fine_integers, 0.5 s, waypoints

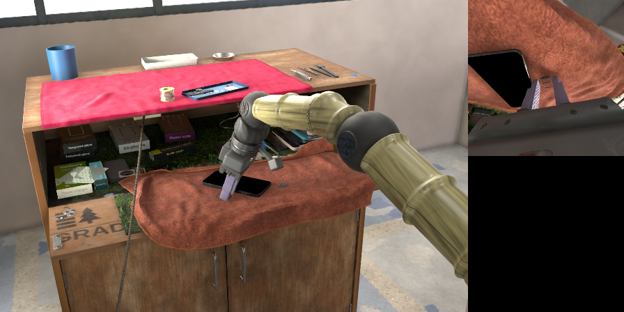R 758 241 19, 20 28 -94, -82 58 0, 26. Camera -237 455 555, 89 -21 -40, -24 -97 -3
75836,24099,1869,-12936,25024,2269,2574

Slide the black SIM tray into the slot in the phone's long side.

75797,24116,1661,-12934,25018,2264,2574
